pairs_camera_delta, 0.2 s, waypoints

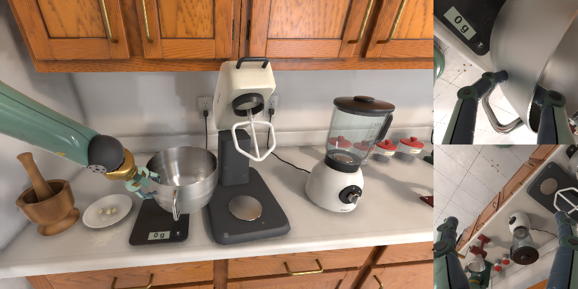R 211 -194 82, 0 89 45, -76 -29 57, 83, tips 0 -50 96, 0 49 97. L -152 116 463, 28 58 77, 48 -78 41, 0, tips 0 9 95, 0 -2 95. Camera 507, 0 -89 -46

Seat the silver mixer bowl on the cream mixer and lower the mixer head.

R: position x=-1 y=+0 z=+0 rotation rx=+0.1 ry=+0.0 rz=+0.0 | L: position x=+49 y=+0 z=-1 rotation rx=+0.9 ry=+5.1 rz=+2.1 thumb thumb_x=+0 thumb_y=-27 thumb_z=-22 index index_x=+0 index_y=+32 index_z=-37
